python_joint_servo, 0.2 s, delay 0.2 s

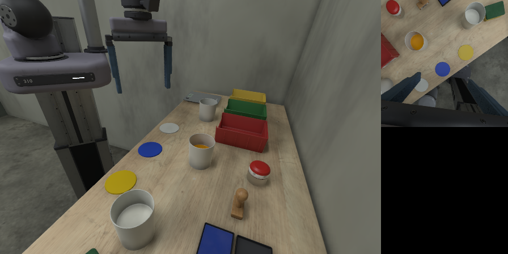R joints -53 7 124 0 49 53, 256 258 1103, 0 0 -100, 0 -100 0, 128. Torso joints 942. Camera 750 161 1268, -76 39 -52, 43 90 5
arm.servo_j([-0.922, 0.123, 2.159, 0.000, 0.860, 0.922])
arm.gripper.move(0.128)
torso.move(0.942)

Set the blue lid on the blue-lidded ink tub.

arm.servo_j([-0.935, 0.155, 2.166, -0.011, 0.817, 0.881])
arm.gripper.move(0.122)
